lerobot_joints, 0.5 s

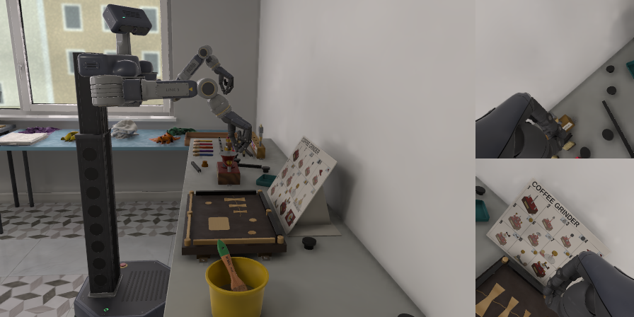R joints 86 96 -87 95 94 -54 3, 489 -416 262, 1 0 -100, 99 11 1, 0, tips 15 41 124, 24 50 125, 7 50 125, -10 41 60, -21 40 54. L joints 63 83 -44 95 73 -101 15, 490 346 390, 0 0 -100, -99 10 0, 0, tips 14 -40 124, 23 -48 125, 6 -50 125, -10 -41 62, -22 -40 56. Torso joints 608. Base. Camera 362 -1622 555, 10 96 -26, 100 -10 2
{"right_j1.pos": 86.2, "right_j2.pos": 96.2, "right_j3.pos": -87.5, "right_j4.pos": 94.6, "right_j5.pos": 94.2, "right_j6.pos": -54.4, "right_j7.pos": 3.3, "right_grip.pos": 0, "right_thumb_x.pos": 15.2, "right_thumb_y.pos": 41.2, "right_thumb_z.pos": 124.0, "right_index_x.pos": 24.0, "right_index_y.pos": 49.8, "right_index_z.pos": 125.0, "right_middle_x.pos": 6.6, "right_middle_y.pos": 49.8, "right_middle_z.pos": 125.1, "right_ring_x.pos": -9.6, "right_ring_y.pos": 41.2, "right_ring_z.pos": 60.1, "right_little_x.pos": -21.1, "right_little_y.pos": 40.0, "right_little_z.pos": 54.3, "left_j1.pos": 63.0, "left_j2.pos": 83.5, "left_j3.pos": -43.6, "left_j4.pos": 94.6, "left_j5.pos": 72.6, "left_j6.pos": -101.2, "left_j7.pos": 14.5, "left_grip.pos": 0, "left_thumb_x.pos": 14.3, "left_thumb_y.pos": -40.3, "left_thumb_z.pos": 123.8, "left_index_x.pos": 23.4, "left_index_y.pos": -47.9, "left_index_z.pos": 124.8, "left_middle_x.pos": 6.0, "left_middle_y.pos": -49.7, "left_middle_z.pos": 124.5, "left_ring_x.pos": -10.3, "left_ring_y.pos": -40.6, "left_ring_z.pos": 61.7, "left_little_x.pos": -21.6, "left_little_y.pos": -39.7, "left_little_z.pos": 56.0, "t1.pos": 607.9, "forward.pos": 0.0, "left.pos": 0.0, "turn_left.pos": 0.0}

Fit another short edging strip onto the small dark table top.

{"right_j1.pos": 86.2, "right_j2.pos": 96.0, "right_j3.pos": -87.5, "right_j4.pos": 94.4, "right_j5.pos": 94.4, "right_j6.pos": -54.4, "right_j7.pos": 2.8, "right_grip.pos": 0, "right_thumb_x.pos": 15.2, "right_thumb_y.pos": 44.4, "right_thumb_z.pos": 122.9, "right_index_x.pos": 23.3, "right_index_y.pos": 47.8, "right_index_z.pos": 124.2, "right_middle_x.pos": 6.5, "right_middle_y.pos": 48.3, "right_middle_z.pos": 124.4, "right_ring_x.pos": -9.6, "right_ring_y.pos": 41.2, "right_ring_z.pos": 60.2, "right_little_x.pos": -20.7, "right_little_y.pos": 40.0, "right_little_z.pos": 54.3, "left_j1.pos": 62.8, "left_j2.pos": 83.6, "left_j3.pos": -43.6, "left_j4.pos": 94.8, "left_j5.pos": 72.6, "left_j6.pos": -101.3, "left_j7.pos": 14.9, "left_grip.pos": 0, "left_thumb_x.pos": 15.2, "left_thumb_y.pos": -44.4, "left_thumb_z.pos": 122.4, "left_index_x.pos": 24.0, "left_index_y.pos": -50.0, "left_index_z.pos": 124.9, "left_middle_x.pos": 6.5, "left_middle_y.pos": -48.4, "left_middle_z.pos": 124.3, "left_ring_x.pos": -10.2, "left_ring_y.pos": -41.6, "left_ring_z.pos": 60.5, "left_little_x.pos": -20.6, "left_little_y.pos": -39.7, "left_little_z.pos": 55.0, "t1.pos": 607.9, "forward.pos": 0.0, "left.pos": 94.1, "turn_left.pos": 0.0}
